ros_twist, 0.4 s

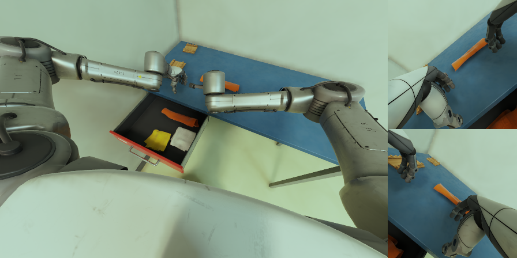R 613 41 216, 5 0 -100, 99 -11 5, 64, tips 12 11 134, 25 91 135, 7 91 135, -11 92 131. L 650 232 216, 3 -1 -100, -96 29 -4, 64, tips 12 -11 134, 25 -91 135, 6 -91 135, -11 -92 131. Base. Head 14 60. Camera 121 18 728, 48 12 -87, 24 -97 0

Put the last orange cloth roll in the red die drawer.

right_twist: {linear: {x: 0.149, y: -0.096, z: 0.010}, angular: {x: -0.01, y: 0.06, z: -0.03}}
right_gripper: {position: 0.072}
right_thumb: {thumb_x: -0.001, thumb_y: -0.010, thumb_z: 0.000}
right_index: {index_x: 0.000, index_y: 0.010, index_z: 0.000}
right_middle: {middle_x: 0.000, middle_y: 0.012, middle_z: 0.000}
right_ring: {ring_x: 0.000, ring_y: 0.010, ring_z: 0.000}
left_twist: {linear: {x: 0.149, y: -0.101, z: 0.013}, angular: {x: 0.03, y: 0.06, z: 0.02}}
left_gripper: {position: 0.073}
left_thumb: {thumb_x: -0.001, thumb_y: 0.010, thumb_z: 0.000}
left_index: {index_x: 0.000, index_y: -0.010, index_z: 0.000}
left_middle: {middle_x: 0.000, middle_y: -0.010, middle_z: 0.000}
left_ring: {ring_x: 0.000, ring_y: -0.013, ring_z: 0.000}
cmd_vel: {linear: {x: 0.000, y: 0.000}, angular: {z: 0.000}}
head: {pan: 0.00, tilt: 0.00}
